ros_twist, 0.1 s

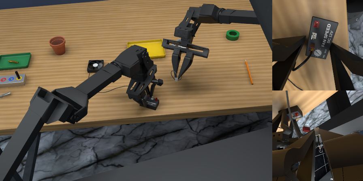R 404 -116 910, -57 48 -66, -64 -77 0, 7. L 411 -10 818, -5 -8 -100, -75 66 -2, 43. Camera -244 165 1567, 68 -15 -72, -27 -96 -5

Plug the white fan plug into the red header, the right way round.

right_twist: {linear: {x: 0.000, y: 0.000, z: 0.000}, angular: {x: 0.00, y: 0.00, z: 0.00}}
right_gripper: {position: 0.000}
left_twist: {linear: {x: 0.000, y: 0.000, z: 0.000}, angular: {x: 0.00, y: 0.00, z: 0.00}}
left_gripper: {position: 0.043}
